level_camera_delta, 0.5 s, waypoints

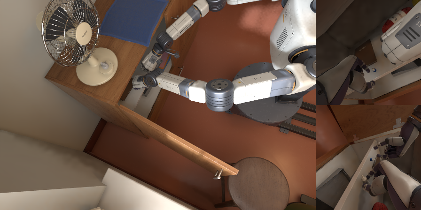R -218 1016 627, -50 84 22, -40 0 -91, 6, tips 16 31 124, 16 61 126, 7 44 68, -10 42 60, -21 40 54. L -236 990 503, -7 100 3, 93 7 -35, 17, tips 15 -24 124, 15 -69 126, 7 -43 72, -10 -41 64, -22 -40 57. Base. Camera 1038, -14 92 35, 99 15 0

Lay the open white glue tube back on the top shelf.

R495506501500500500494t501505499i500496499m500500500r500500499l500500499 L581470446500500499499t500499501i500500500m499500502r500500502l501500502 B500500500
